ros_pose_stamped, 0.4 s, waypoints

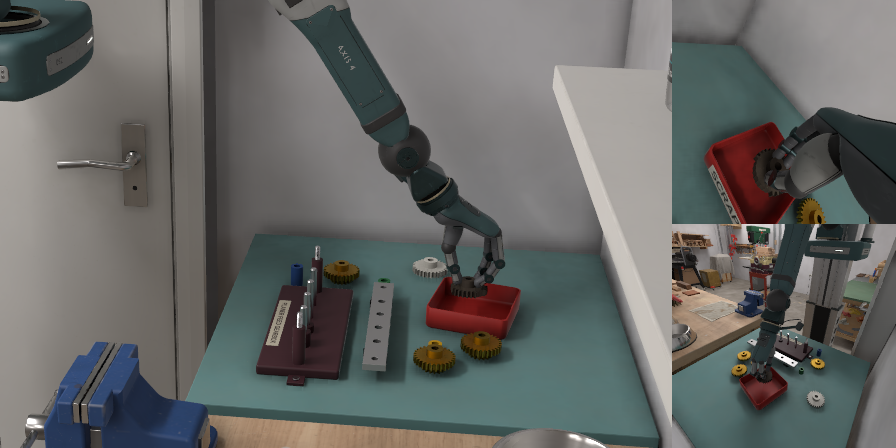R 726 124 71, 0 0 -100, 99 16 0, 15, tips 16 29 124, 20 60 126, 4 59 124. Camera 639 -1455 775, -7 93 -37, 100 9 3
pose: {position: {x: 0.7265, y: 0.1237, z: 0.0712}, orientation: {x: 0.647, y: 0.762, z: 0.000, w: 0.001}}
gripper: {position: 0.0154}
thumb: {thumb_x: 0.0156, thumb_y: 0.0292, thumb_z: 0.1244}
index: {index_x: 0.0204, index_y: 0.0603, index_z: 0.1261}
middle: {middle_x: 0.0037, middle_y: 0.0587, middle_z: 0.1244}

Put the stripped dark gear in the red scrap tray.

pose: {position: {x: 0.7255, y: 0.1234, z: 0.0301}, orientation: {x: 0.647, y: 0.762, z: 0.000, w: 0.001}}
gripper: {position: 0.0008}
thumb: {thumb_x: 0.0177, thumb_y: 0.0462, thumb_z: 0.1195}
index: {index_x: 0.0203, index_y: 0.0471, index_z: 0.1213}
middle: {middle_x: 0.0040, middle_y: 0.0558, middle_z: 0.1229}
